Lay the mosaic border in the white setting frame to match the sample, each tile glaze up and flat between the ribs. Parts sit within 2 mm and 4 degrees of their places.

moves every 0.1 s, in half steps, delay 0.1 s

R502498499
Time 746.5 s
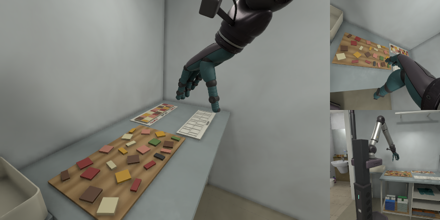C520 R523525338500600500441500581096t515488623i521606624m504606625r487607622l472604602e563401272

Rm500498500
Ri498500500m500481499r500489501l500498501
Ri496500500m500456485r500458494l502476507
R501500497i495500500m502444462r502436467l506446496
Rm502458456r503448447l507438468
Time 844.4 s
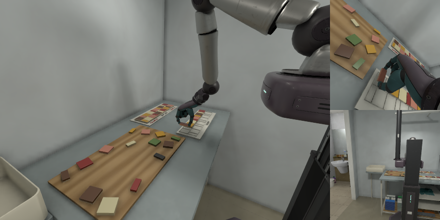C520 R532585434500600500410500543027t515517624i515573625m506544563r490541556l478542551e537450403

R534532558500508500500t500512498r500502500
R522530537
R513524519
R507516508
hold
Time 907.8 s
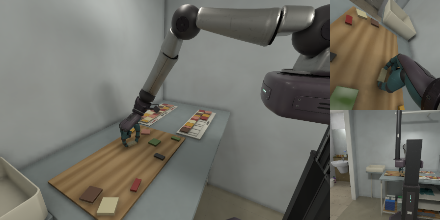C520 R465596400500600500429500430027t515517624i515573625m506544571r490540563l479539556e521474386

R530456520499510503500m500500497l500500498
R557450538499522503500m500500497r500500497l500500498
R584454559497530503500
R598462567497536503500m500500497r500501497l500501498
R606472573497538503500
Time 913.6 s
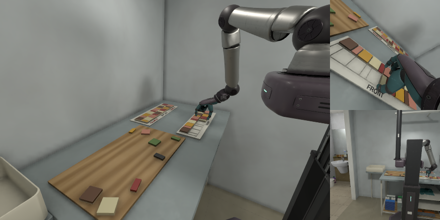C520 R562587464486599506409485538040t516509624i515584625m506544573r490540563l478540558e573460433

R428476389499454496500m500500501r500500502
R428482387499454496500r500500502
R427486385499454496500
R428488387499454496500
R427490385499452496500
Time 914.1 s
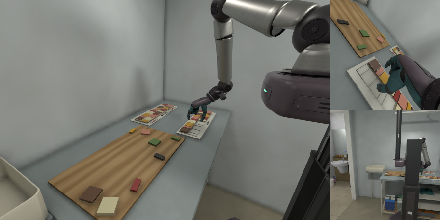C520 R546582440488599501401488504039t515510624i515584625m506543574r490540566l479539559e560451424

R427492385499452498500
R427494385499454498500
R427496385501454497500
R428498387501454496500
R428500387501454496500
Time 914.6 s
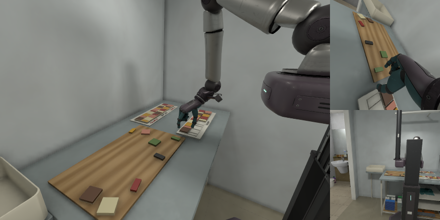C520 R529581414491600498406491468039t515510624i515584625m506544574r490540566l479539559e547447412

R429500386501454496500
R427500385501454497500
R427502385501454497500
R427504385501454497500
R428506387503454497500
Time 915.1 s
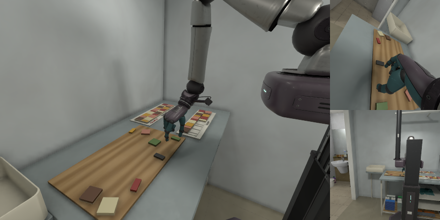C520 R513581388496600496423494436039t515510624i515584625m506544574r490540566l479539559e535445397

R428506387504454499500
R427508385504454499500
R429510386504454499500
R429514386502454499500
R433518389502454499500
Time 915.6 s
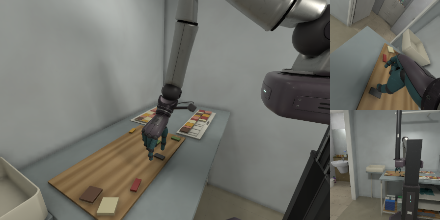C520 R496584362499600498451498413039t515510624i515584625m506544574r490540566l479539559e525447378

R438520400502458499500
R448522416504464499500
R461524437502474499500
R473524454502482499500
R486522475
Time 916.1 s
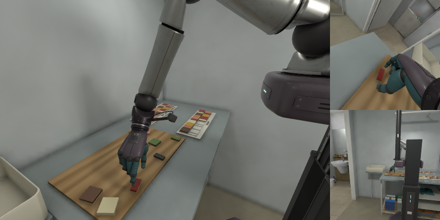C520 R484589343500600500477500403039t515510624i515584625m506544574r490540566l479539559e519455360

R494516489501496502500
R501510497
hold
R503500501
hold
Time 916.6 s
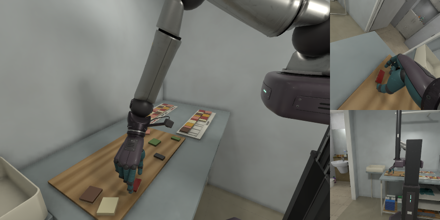C520 R482592340500600500480500402039t515510624i515584625m506544574r490540566l479539559e517459357

hold
hold
hold
R505498503
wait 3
R503512501t500504500i500495500
R501524502
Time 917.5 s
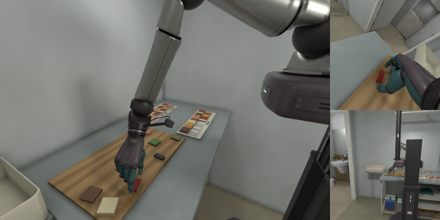C520 R482592341500600500480500402039t515510624i515584625m506544574r490540566l479539559e517459358

R503524501t500504500i500495500
R501514502t500504500i500495500
Rt500504500i500495500
R503500501t500504500i500495500
Rt500504500i500495500
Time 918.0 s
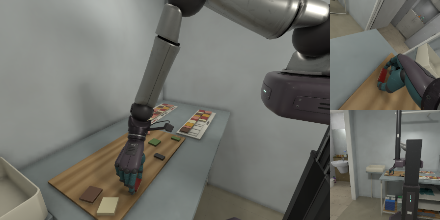C520 R482596341500600500480500402028t515516624i515575626m506543574r490540566l479539559e516463358

Rt500501500i500498500
Rt500505499i500494499m500500499r500500499l500500499
Rt500510499i501490498m500500497r500500497l500500497
Rt500511498i501489498l501500497
R503496501t501513498i502488498m500500497r500500497
R503484503i501488498m500500497r500500497l501501497
R507468508498504501500m500500497
R522456529498516501500m500500497r500500497
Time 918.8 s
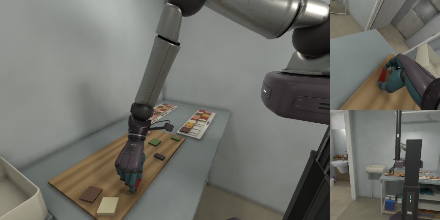C520 R482595341500600500480500402026t515518624i516574625m506544570r490540562l479539556e516462358

R538452553498528501500m500500497r500500497l500500498
R555458579496538501500
R563466591496542501500m500500497r500501497l500501498
R568474598496546501500
R568480598496546501500
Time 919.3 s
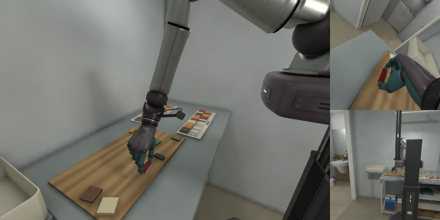C520 R490586353499600498460498409026t515518624i515574625m506544566r490540558l479540553e521451369

R568484600496546501500m500501498r500501499l500501499
R568486600497546503500
R570488599497546503500
R570492599499546503500r499501499
R570494599499546503500
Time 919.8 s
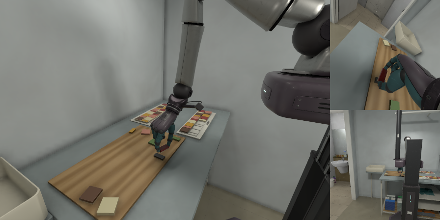C520 R505583375496600496430495429027t515518624i515574625m506545563r490542557l478542551e530446387

R568496600499546503500
R568496600497546503500
R570498599497546503500
R570498599499546503500
R570500599499546504500
